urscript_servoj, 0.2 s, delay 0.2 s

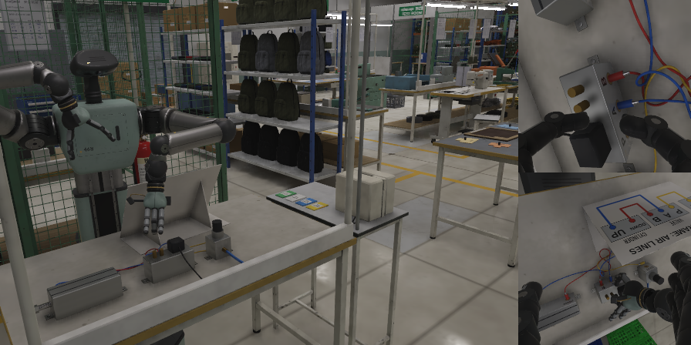R joints 139 47 -83 140 -60 47 118, 288 -63 420, 0 35 -94, 0 94 35, 126, tips 0 -75 145, 23 74 147, 0 74 147, -23 74 147. L joints 86 37 -91 119 -72 -23 151, 515 71 132, 34 -21 -92, -89 26 -39, 27, tips 0 23 129, 23 -103 128, 0 -22 131, -23 -103 129. Torso joints 739. Base. Camera 1862 -260 754, -84 47 -29, 49 87 -2
servoj([2.4173, 0.8184, -1.4572, 2.4384, -1.0503, 0.8278, 2.0631]) # right
rq_move(0) # right
set_thumb([0.000, -0.075, 0.145]) # right
set_index([0.023, 0.074, 0.147]) # right
set_middle([0.000, 0.074, 0.147]) # right
set_ring([-0.023, 0.074, 0.147]) # right
servoj([1.4956, 0.6379, -1.5900, 2.0727, -1.2589, -0.3948, 2.6319]) # left
rq_move(200) # left
set_thumb([0.000, 0.023, 0.129]) # left
set_index([0.023, -0.103, 0.128]) # left
set_middle([0.000, -0.022, 0.131]) # left
set_ring([-0.023, -0.103, 0.129]) # left
set_torso([0.739])
set_base([0.000, 0.000, 0.0000])

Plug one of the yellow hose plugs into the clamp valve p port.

servoj([2.4150, 0.8186, -1.4592, 2.4404, -1.0502, 0.8240, 2.0622]) # right
servoj([1.6631, 0.7610, -1.8156, 2.0817, -1.2850, -0.2429, 2.8527]) # left
rq_move(201) # left
set_ring([-0.023, -0.102, 0.130]) # left
set_torso([0.740])
set_base([0.000, 0.000, 0.0001])
